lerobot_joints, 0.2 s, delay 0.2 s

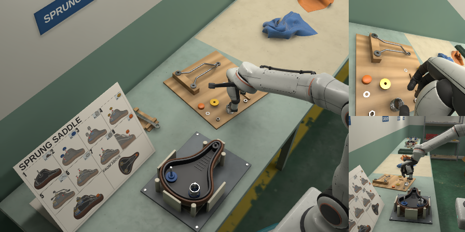R joints 9 3 119 -51 41 57, 588 -151 68, 0 0 -100, 68 -74 0, 24, tips 23 35 154, 24 98 157, 9 62 105, -14 58 94, -30 55 85. Torso joints 371. Base. Camera 9 748 1256, 44 -45 -77, -72 -70 -1
{"j1.pos": 9.1, "j2.pos": 3.1, "j3.pos": 118.7, "j4.pos": -51.4, "j5.pos": 40.5, "j6.pos": 57.3, "grip.pos": 17, "thumb_x.pos": 23.3, "thumb_y.pos": 35.1, "thumb_z.pos": 154.5, "index_x.pos": 23.6, "index_y.pos": 98.0, "index_z.pos": 156.6, "middle_x.pos": 8.6, "middle_y.pos": 62.1, "middle_z.pos": 105.1, "ring_x.pos": -13.8, "ring_y.pos": 57.5, "ring_z.pos": 93.5, "little_x.pos": -30.5, "little_y.pos": 55.3, "little_z.pos": 84.6, "t1.pos": 371.2, "forward.pos": 0.0, "left.pos": 0.0, "turn_left.pos": 0.0}

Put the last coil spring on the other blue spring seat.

{"j1.pos": 8.9, "j2.pos": 6.4, "j3.pos": 121.4, "j4.pos": -56.7, "j5.pos": 35.5, "j6.pos": 66.8, "grip.pos": 17, "thumb_x.pos": 23.3, "thumb_y.pos": 35.2, "thumb_z.pos": 154.4, "index_x.pos": 23.4, "index_y.pos": 98.0, "index_z.pos": 156.6, "middle_x.pos": 8.3, "middle_y.pos": 61.8, "middle_z.pos": 104.6, "ring_x.pos": -13.8, "ring_y.pos": 57.8, "ring_z.pos": 92.8, "little_x.pos": -30.5, "little_y.pos": 56.1, "little_z.pos": 84.3, "t1.pos": 371.2, "forward.pos": -0.2, "left.pos": 0.0, "turn_left.pos": 0.0}
